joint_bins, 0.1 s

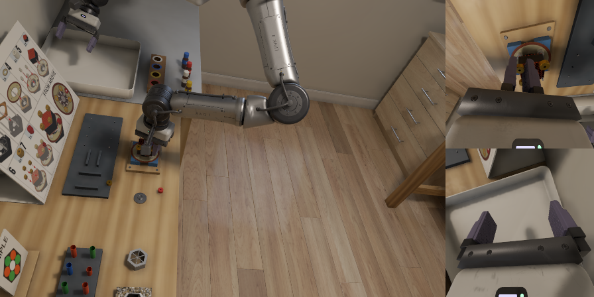R joints -62 -5 12 136 39 -33 123, 145 -257 927, 72 12 -68, 33 -92 19, 94. L joints 32 48 -77 117 42 -79 -100, 324 207 879, 0 0 -100, 19 -98 0, 14. Torso joints 587. Base. Camera 930 567 1657, -68 -18 -71, -47 85 23

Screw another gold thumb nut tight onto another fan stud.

128 128 128 128 128 128 128 255 136 129 118 128 130 132 87 80 128 128 128 128
